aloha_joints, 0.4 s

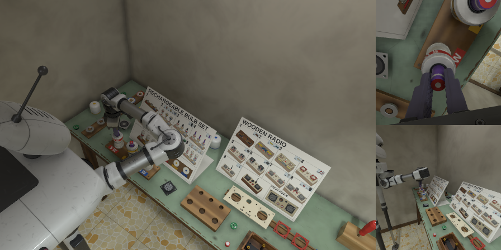R joints 32 105 -83 123 -74 88 141, 580 206 124, 0 0 -100, -77 -64 0, 17. Torso joints 628. Base. Camera 35 -566 1199, 56 37 -74, 62 -78 7
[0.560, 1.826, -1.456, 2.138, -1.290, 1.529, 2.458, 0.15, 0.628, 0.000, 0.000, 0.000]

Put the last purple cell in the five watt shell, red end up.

[0.559, 1.817, -1.477, 2.148, -1.310, 1.514, 2.463, 0.25, 0.628, 0.000, 0.000, 0.000]
